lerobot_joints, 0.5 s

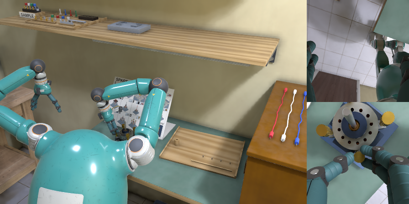R joints 146 40 -85 116 -67 95 79, 361 -22 982, 17 -26 -95, -91 -41 -5, 8, tips 0 -13 145, 12 11 146, -12 12 145. L joints 124 109 -53 122 -51 115 -37, 320 341 1095, 0 0 -100, 0 -100 0, 126, tips 0 75 145, 12 -74 147, -12 -74 147. Torso joints 377. Camera -834 -500 1815, 86 20 -46, 22 -98 0
{"right_j1.pos": 145.9, "right_j2.pos": 40.4, "right_j3.pos": -85.0, "right_j4.pos": 116.3, "right_j5.pos": -67.2, "right_j6.pos": 94.5, "right_j7.pos": 79.5, "right_grip.pos": 6, "right_thumb_x.pos": 0.0, "right_thumb_y.pos": -13.0, "right_thumb_z.pos": 144.8, "right_index_x.pos": 11.5, "right_index_y.pos": 11.4, "right_index_z.pos": 146.4, "right_middle_x.pos": -11.5, "right_middle_y.pos": 12.1, "right_middle_z.pos": 145.5, "left_j1.pos": 124.2, "left_j2.pos": 108.9, "left_j3.pos": -53.5, "left_j4.pos": 121.5, "left_j5.pos": -51.2, "left_j6.pos": 115.2, "left_j7.pos": -37.3, "left_grip.pos": 100, "left_thumb_x.pos": 0.0, "left_thumb_y.pos": 75.1, "left_thumb_z.pos": 145.4, "left_index_x.pos": 11.5, "left_index_y.pos": -74.0, "left_index_z.pos": 146.6, "left_middle_x.pos": -11.5, "left_middle_y.pos": -74.0, "left_middle_z.pos": 146.6, "t1.pos": 377.5}

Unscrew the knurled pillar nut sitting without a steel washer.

{"right_j1.pos": 138.3, "right_j2.pos": 38.7, "right_j3.pos": -76.3, "right_j4.pos": 116.3, "right_j5.pos": -70.6, "right_j6.pos": 102.2, "right_j7.pos": 14.3, "right_grip.pos": 0, "right_thumb_x.pos": 0.0, "right_thumb_y.pos": -3.4, "right_thumb_z.pos": 141.0, "right_index_x.pos": 11.5, "right_index_y.pos": 2.5, "right_index_z.pos": 142.8, "right_middle_x.pos": -11.5, "right_middle_y.pos": 6.5, "right_middle_z.pos": 143.7, "left_j1.pos": 124.4, "left_j2.pos": 108.9, "left_j3.pos": -53.4, "left_j4.pos": 121.5, "left_j5.pos": -51.1, "left_j6.pos": 115.4, "left_j7.pos": -37.1, "left_grip.pos": 100, "left_thumb_x.pos": 0.0, "left_thumb_y.pos": 75.1, "left_thumb_z.pos": 145.4, "left_index_x.pos": 11.5, "left_index_y.pos": -74.0, "left_index_z.pos": 146.6, "left_middle_x.pos": -11.5, "left_middle_y.pos": -74.0, "left_middle_z.pos": 146.6, "t1.pos": 376.7}
